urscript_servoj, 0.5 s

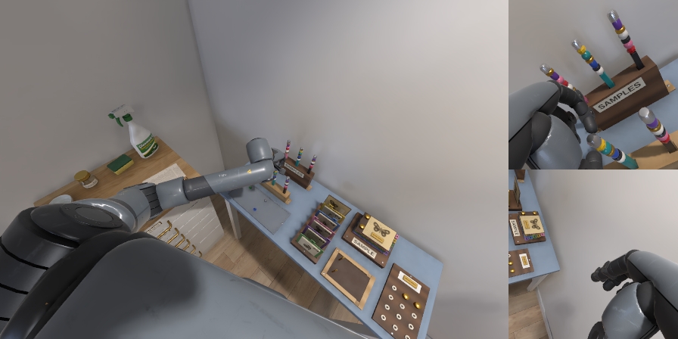R joints 62 138 -79 68 -43 86 112, 253 -680 1362, -25 -12 -96, 93 24 -28, 96, tips 17 -13 122, 29 106 123, 6 107 125, -18 107 121. L joints 23 38 -46 105 18 -63 44, 571 117 959, -1 0 -100, -97 23 1, 10, tips 17 -28 107, 26 -65 109, 6 -44 75, -13 -40 66. Torso joints 812. Base. Head 22 53. Camera 118 29 1559, 56 22 -80, 37 -93 0
servoj([1.0764, 2.4109, -1.3771, 1.1838, -0.7498, 1.5058, 1.9563]) # right
rq_move(0) # right
set_thumb([0.017, -0.013, 0.122]) # right
set_index([0.029, 0.106, 0.123]) # right
set_middle([0.006, 0.107, 0.125]) # right
set_ring([-0.018, 0.107, 0.121]) # right
servoj([0.3967, 0.6633, -0.8074, 1.8291, 0.3107, -1.1070, 0.7708]) # left
rq_move(229) # left
set_thumb([0.017, -0.028, 0.107]) # left
set_index([0.026, -0.065, 0.109]) # left
set_middle([0.006, -0.044, 0.075]) # left
set_ring([-0.013, -0.040, 0.066]) # left
set_torso([0.812])
set_base([0.000, 0.000, 0.0000])
set_head([0.3814, 0.9226])

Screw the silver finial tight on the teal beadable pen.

set_index([0.029, 0.106, 0.124]) # right
servoj([0.4261, 0.2531, -0.7556, 1.5654, -0.1727, -1.7244, 1.5869]) # left
rq_move(227) # left
set_thumb([0.017, -0.029, 0.107]) # left
set_index([0.025, -0.065, 0.109]) # left
set_ring([-0.013, -0.041, 0.066]) # left
set_base([0.000, 0.000, -0.0003])
set_head([0.3801, 0.9225])
